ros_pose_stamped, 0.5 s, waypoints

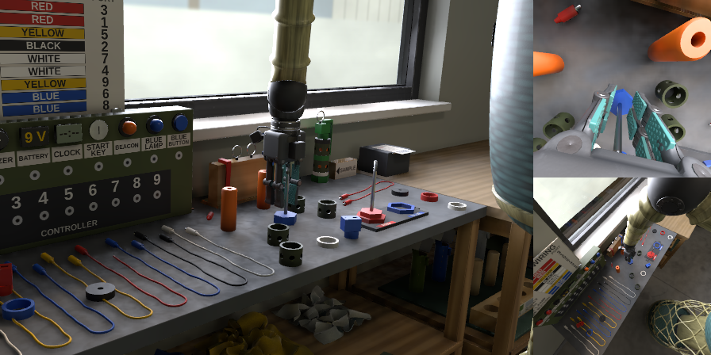R 695 -297 58, 0 0 -100, -21 -98 0, 30. Base. Camera 5 784 423, 54 -80 -24, -82 -57 5
pose: {position: {x: 0.6948, y: -0.2965, z: 0.0578}, orientation: {x: -0.995, y: 0.104, z: 0.000, w: 0.000}}
gripper: {position: 0.0296}
base: {forward: 0.0000, left: 0.0000, turn_left: 0.000}

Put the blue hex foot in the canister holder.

pose: {position: {x: 0.6948, y: -0.2959, z: 0.0574}, orientation: {x: -0.995, y: 0.104, z: -0.002, w: 0.000}}
gripper: {position: 0.0000}
